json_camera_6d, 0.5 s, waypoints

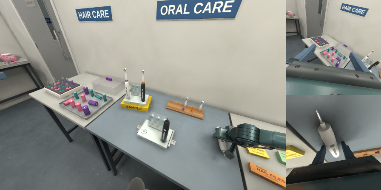R 423 230 552, 21 42 88, -92 -22 33, 50. L -484 -47 296, -16 -39 91, 98 -13 12, 110. Base. Head -3 34. Camera 520, 0 -82 -57
{"right": {"position": [0.423, 0.230, 0.552], "rotation": [-0.332, 0.880, -0.339, -0.919, -0.221, 0.326], "gripper": 0.050}, "left": {"position": [-0.484, -0.047, 0.296], "rotation": [-0.075, -0.912, -0.404, 0.984, -0.134, 0.121], "gripper": 0.110}, "base": [0.000, 0.000, 0.000], "head": [-0.052, 0.601]}

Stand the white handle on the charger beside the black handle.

{"right": {"position": [0.423, 0.230, 0.552], "rotation": [-0.327, 0.881, -0.342, -0.922, -0.218, 0.320], "gripper": 0.005}, "left": {"position": [-0.483, -0.047, 0.296], "rotation": [-0.075, -0.911, -0.404, 0.984, -0.134, 0.120], "gripper": 0.110}, "base": [0.000, 0.000, 0.000], "head": [-0.051, 0.601]}
